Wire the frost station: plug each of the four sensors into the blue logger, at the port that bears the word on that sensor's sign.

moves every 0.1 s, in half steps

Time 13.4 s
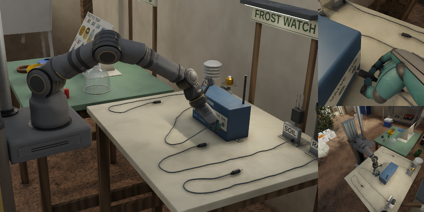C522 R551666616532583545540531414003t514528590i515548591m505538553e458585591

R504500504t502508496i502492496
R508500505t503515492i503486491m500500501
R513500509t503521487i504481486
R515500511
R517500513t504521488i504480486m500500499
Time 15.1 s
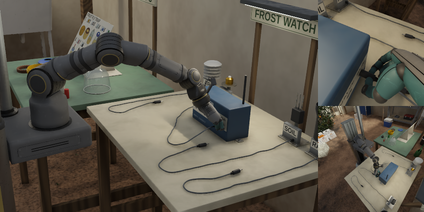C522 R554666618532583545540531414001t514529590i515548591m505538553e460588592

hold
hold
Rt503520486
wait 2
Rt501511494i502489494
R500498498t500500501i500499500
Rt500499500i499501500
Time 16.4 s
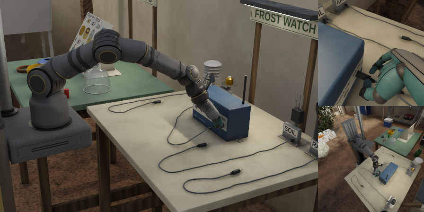C522 R552662616532584544540530414011t514523590i515554591m505537554e458585591

R443448462487500491500i499506500m500500505
R418460446481500485500t500499500m500500505
R399490431476502480500m500499504
R390516426474502478500m500499504
R403544435477502482500
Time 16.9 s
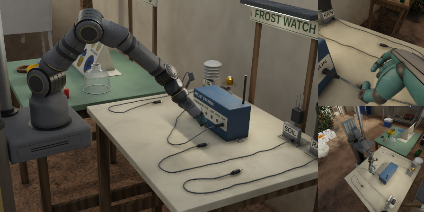C522 R538657606542584534542515410014t514521591i514558591m505536561e445569592

R424558449479502483500e484488505
R454562469483502487500e512512493
R477554486487502489500
R494536496
hold
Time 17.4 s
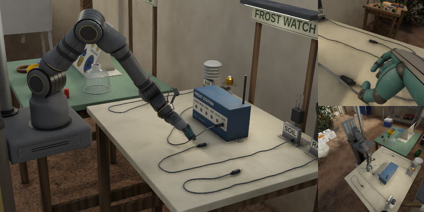C522 R528668599550583524542501409014t514521591i514558591m505536562e445569592

hold
hold
hold
R512508505500498500500
R527518510
R539532517
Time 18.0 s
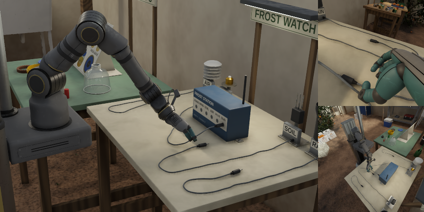C522 R529669599550583524542501409014t514521591i514558591m505536562e447571592

R546542521498498500500
R541544519
R533542516500498500500
R523534508
R514526505
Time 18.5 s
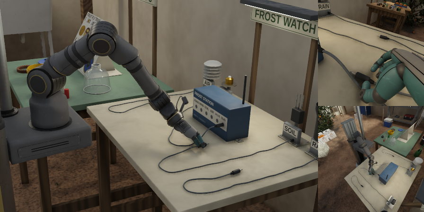C522 R536677602550584524543500410014t514521591i514558591m505536562e455580592

hold
R502508502
hold
hold
Rt500503500i500497500
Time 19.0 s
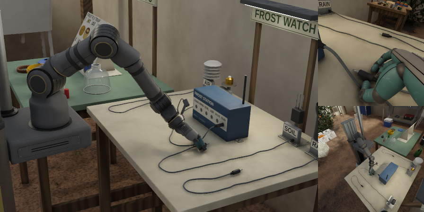C522 R538679603550583524543501410014t515521591i514558591m505536562e456581592

R500502500t500505500i501495500
hold
Ri501495500
Ri500495500
Rt499502500i500495500
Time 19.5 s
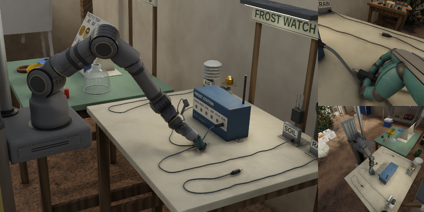C522 R537679603550583524543501410006t515525591i515552592m505536562e456581592

Rt499502500i500495500
Rt499503500i500495500
R502496500t499500499i500499499
R502488500t500503498i501496498m500500499
R500474502t500506497i501493496m500500497
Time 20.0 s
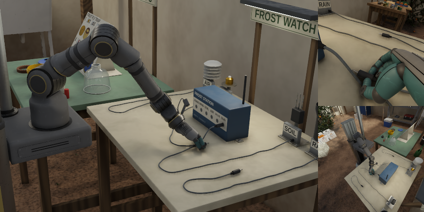C522 R538679603550583524543501410003t515526590i515548591m505536562e456581592

R498458504t500507497
R495438508504500502500m500500497
R491424517508500505500i501494497m500500497e458450503
R482412533515500509500e446442506
R472410550517502513500m500500497e443442510
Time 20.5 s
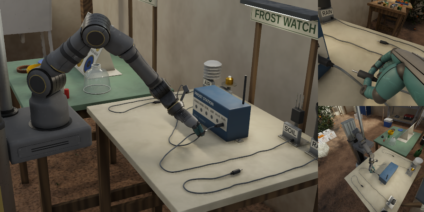C522 R536666606547584528543506410002t515527590i515547591m506536557e450573593

R463420573521502513500
R458436589521502515500
R461466603521500515500m500500498
R470492610521500515500
R490522607521500513500
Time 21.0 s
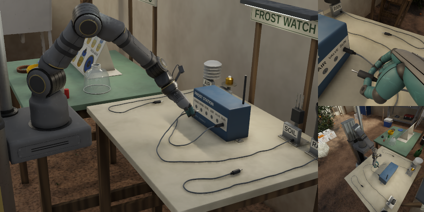C522 R529656623541583538541521411002t515527590i515547591m506536554e442566597

R509542596519502513500m500501498
R528552576
R536550556
R535540538
R530526522502500500500
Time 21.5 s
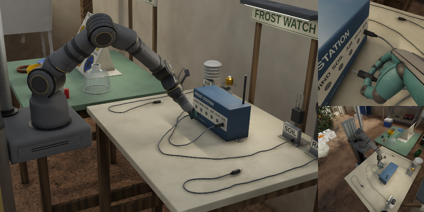C522 R533665638536582545538531413003t515527590i515547591m506537553e452574600

R519514511
R510506503
hold
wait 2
R506498504
R513496507500502502500
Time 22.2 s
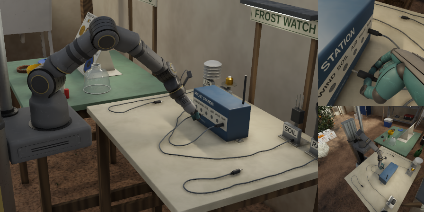C522 R535667639537581545539531413003t515527590i515547591m506537553e455577601

R515496509
R515496509
R515498507
R515498507
R512500505
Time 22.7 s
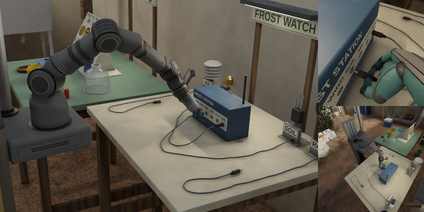C522 R538666641536582545537531413003t515527590i515547591m506537553e456579602

R506500504
hold
hold
R504500504t501512495i502489494m500500501
R508500505t503519490i504483488
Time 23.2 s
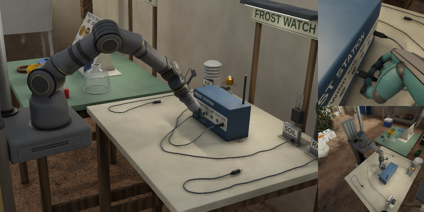C522 R539666641536582545537531413003t514528590i516547592m506537553e457580602

R513500509t503521487i504480485
R515500511t503522487i504479484
R517500513m500500499
R515500513
R517500515
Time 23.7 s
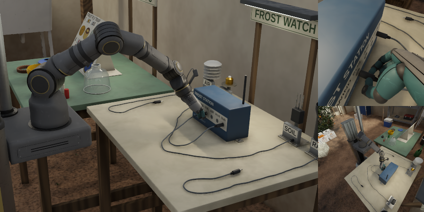C522 R540666642536582545537531413001t513529590i515548592m506537553e458581603

R519500517
hold
hold
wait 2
R504500506
R500500500
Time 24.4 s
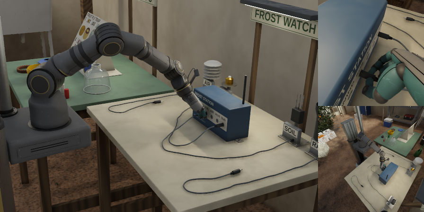C522 R541666643536582545537531412001t512529590i515548592m506537552e459582604

R496500496
R494500494
hold
Rt504520487i505480485
R496498498
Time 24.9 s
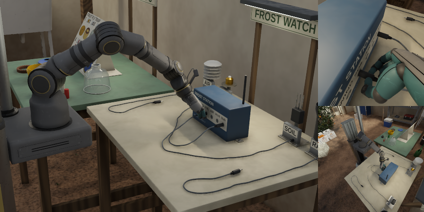C522 R541666643536582545538532413001t514529590i515547592m506537552e458581603

Rt504521486i505479484
hold
hold
R498498498t501512494i502488493
R500498498t500500499i500499500
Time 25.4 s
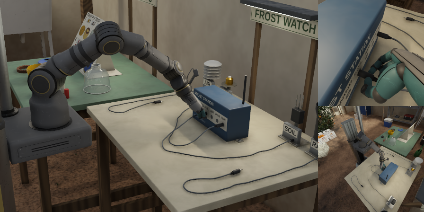C522 R541666643536582545537531413002t514528591i516548593m506537552e458581603

Rt500499500i500501500
R498494500t500498500i499502499
R494486500t500498500i499502499
R490476503t500497499i499502499
R479462512t499492501i498509499m500499504
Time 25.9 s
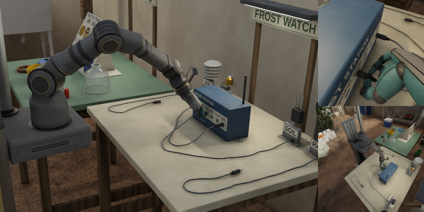C522 R540664643536582545537531413007t514525590i515552592m506537553e457580603

R464454527498500498500t500495500i499510498m500499506
R443454550496500498500i499508499m500499507
R427460571494500496500i500502500m500500505
R414472590492502495500m500500504e475472544
R409482601487502493500i500498500
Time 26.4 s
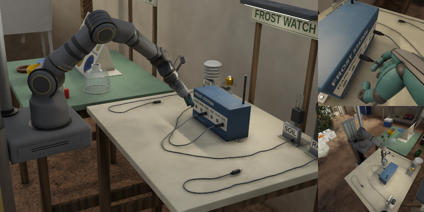C522 R527656654538582542538528412015t514521591i514559591m506536561e451573607

R405490605485504493500
R405496607485504491500i500499500
R404502609485504491500m500500501
R404508609485502491500
R404514609485502491500
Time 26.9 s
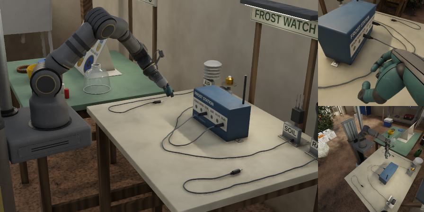C522 R509656676544584532537516409014t514521591i514558591m506536562e449573621

R405518607485502491500
R405524605485504491500
R409530603485504491500
R420538592487502493500
R435542577489502493500
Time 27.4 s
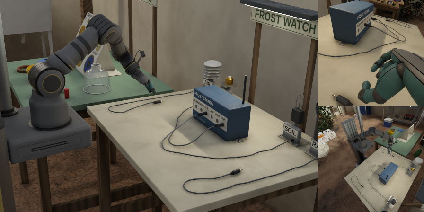C522 R491662696550584523536504407014t514521590i514558591m506536562e447582640

R458544555492502495500
R476542534494502496500
R489530517496500498500
hold
hold
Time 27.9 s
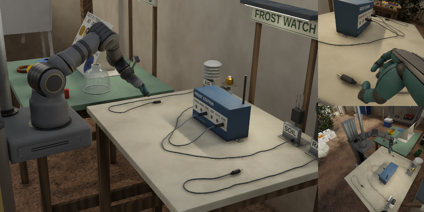C522 R486668702552583519535500406014t514521590i514558591m506536562e445591649

hold
R502498500
hold
R508504501
R520514505
R535526510
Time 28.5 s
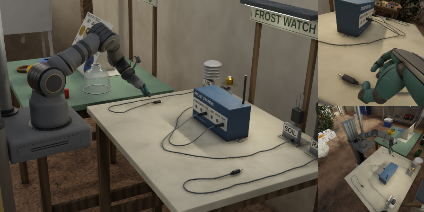C522 R488669702552583520535500406014t514521590i514558591m506536562e445592650

R543536513
R545542513
R539542511
R529538508
R518530505
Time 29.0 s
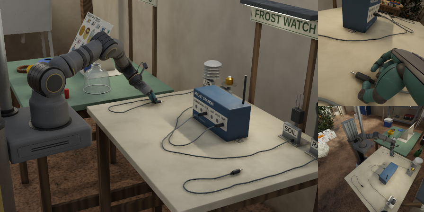C522 R496677705552583519535500406014t514521590i514558591m506536562e446601653

R510520501
R506510500
hold
hold
hold
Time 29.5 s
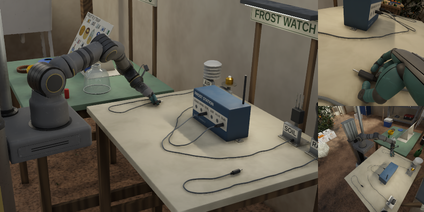C522 R496679705552583520535500406014t514521590i514558591m506536562e447603653

hold
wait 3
R502500498t500505500i500495500
hold
hold
Ri500495500
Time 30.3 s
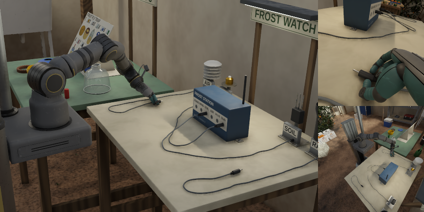C522 R497679705552583520535500406009t514524591i515554592m506536562e447603653

Ri500495500
Rt500502500
Rt501502500i501495500
Rt500499500i500495500
R500494498t500500499i500498499
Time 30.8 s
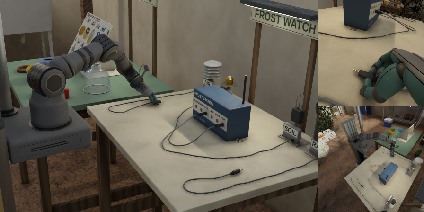C522 R497679705552583520535500406004t515526591i515548592m506536562e447603653

R500486498t500503498i500497498m500500498
R498470494t501507496i501496496m500500497
R497456486t501506497
R498440468502498502500t501507498i501494497m500500497
R504428448504498502500m500500497
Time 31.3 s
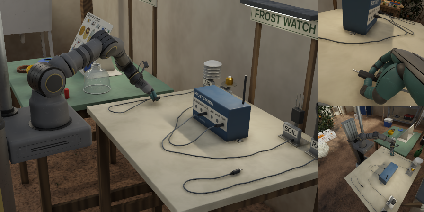C522 R496674704552583520536500407003t515527589i516547591m506536559e447598651

R516422419508498505500e520404414
R527424396511498507500m500500497
R537434379513498509500
R545446370513498509500
R551460366513498509500m500500498
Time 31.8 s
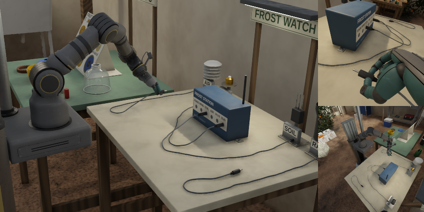C522 R501660684548584527537509408002t515527590i515547591m506536556e449578631

R555470366513498509500
R559478365515498509500
R561484365515498509500m500501499
R565492367515498509500
R569500369513498509500
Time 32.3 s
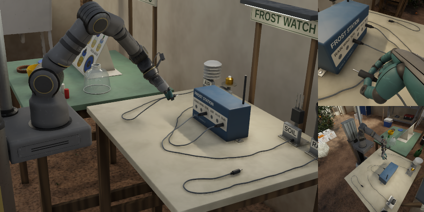C522 R511655661543583535538519409003t515527590i515547591m506537554e444567612

R575508372513498509500
R580516378513498507500e511510433
R586528390511498507500
R588538408508498505500
R585544434
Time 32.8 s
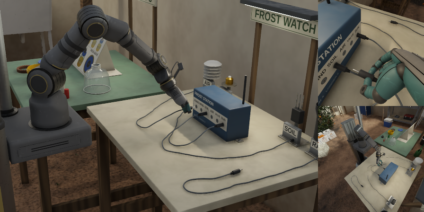C522 R526658637537582543538529412003t515527590i515547591m506537553e447569599

R575546461
R559538486
R542530501
R524516504
R512508503
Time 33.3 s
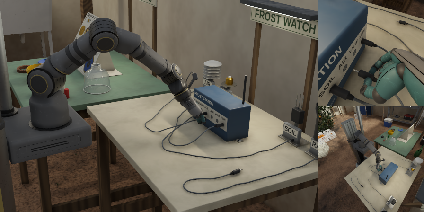C522 R540666631536582544538531413003t515527590i515547591m506537553e455578598

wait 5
R500498502
hold
hold
R502496504500496500500
R504496506500494502500
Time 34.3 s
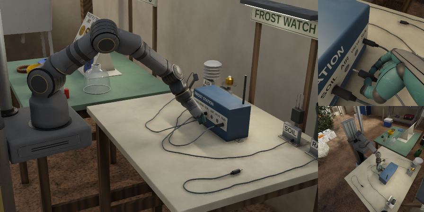C522 R540667631536582544538531413003t515527590i515547591m506537553e455578598

R506494506500492502500
R506496506500494502500
R508496505
R510498505
R513500507
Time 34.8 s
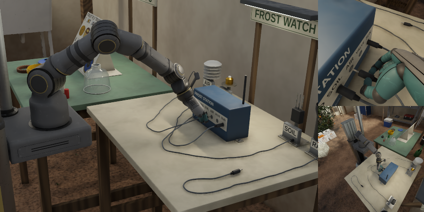C522 R541666632534582546541531414003t515527590i515547591m506537553e456579598

R513500507
R511500507
hold
hold
hold
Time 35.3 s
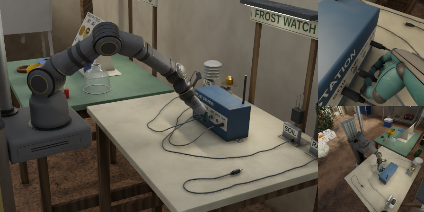C522 R543666633534582546541531414003t515527590i515548591m506537553e457581598

R504500502t501508497i502492496
R508500501t501515493i503486491
R512502505t502521487i504481485
R517500509i504480484
R517500513t503521487i504479484
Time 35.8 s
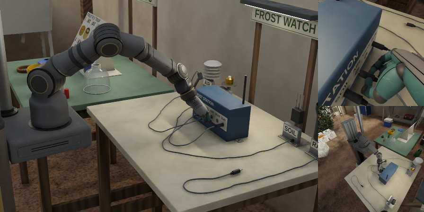C522 R544666634534582546541531414002t513528590i515548592m506537553e458582598

R517498513500498500500i505479484m500501499
R517498515
R517500517
hold
hold
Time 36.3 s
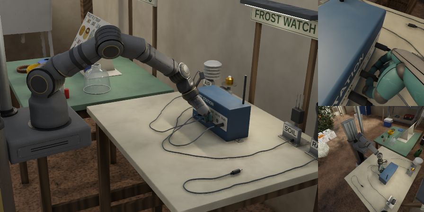C522 R546666635533583545541531414002t512529589i515548592m506538553e459584599

hold
hold
R507498508
R502498502
R498498500
R496498498
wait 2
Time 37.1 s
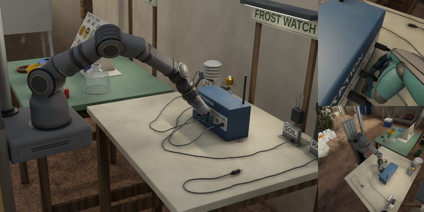C522 R546666634533582546541531414002t513529590i515548592m506538553e458583599

hold
Rt503516491i504483489
R500498502t501506497i501494497
R500496500t500499500i500501500
R500494500
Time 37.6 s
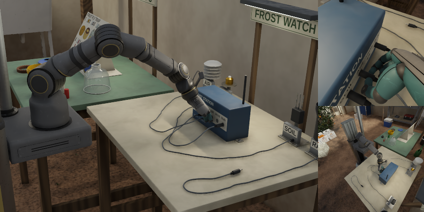C522 R545666634533582546541531414004t513528590i515549592m506538553e458582599

R498486496t500498500i500502500
R495476490t500497500
R494462472t500494500i499506499m500499501
R497454452t500493500i499508499m500499505
R500456422498500498500t500495500
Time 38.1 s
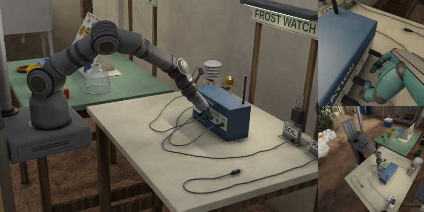C522 R545661631533582546541531414011t513523590i514555592m506537554e456579596

R505462395494498496500m500500505
R507472375491496493500t501500500i500501500m499500505
R508482363489496491500
R510490359487496489500m500499504
R512498355487496487500
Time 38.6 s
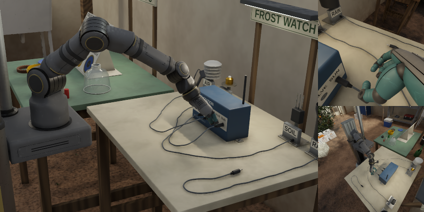C522 R546655605537583541545523414014t514521590i514558592m505537562e449575588

R512504355487494487500m500500501
R514508355487494487500
R512514357487494487500
R512518357487496487500
R512524359487496487500
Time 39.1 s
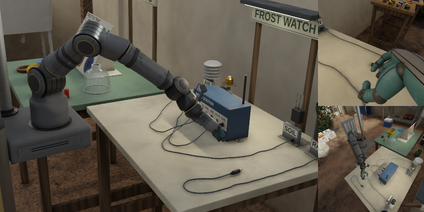C522 R549657579542583536550513414014t514521590i514558592m505537562e447576579

R512530361487496489500
R513536377489496489500e509544459
R513542397489496491500e512546465
R511544431491496493500
R511542459494498494500
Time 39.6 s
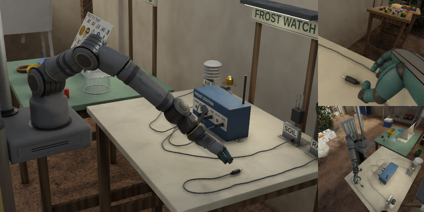C522 R551665555547582532553503415014t514521590i514558592m505537562e448584572

R509528481
R506516494498500496500
R502504498
hold
R500498500500500500500
